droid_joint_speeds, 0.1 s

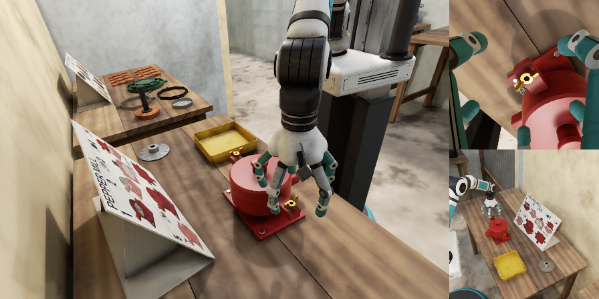R joints -50 43 84 0 53 129, 456 476 155, 0 0 -100, 18 -98 0, 117, tips 0 -70 147, 63 -20 147, 39 53 147, -38 52 147, -62 -20 147. Torso joints 718. Camera 675 816 517, -20 -82 -54, -95 30 -10

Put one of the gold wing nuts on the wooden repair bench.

[0.00, 0.00, 0.00, 0.00, 0.00, 0.00, 0.37, 0.000, 0.019, 0.003, -0.028, 0.009, 0.002, -0.017, -0.025, 0.002, 0.017, -0.027, 0.002, 0.029, 0.019, 0.002, 0.000]
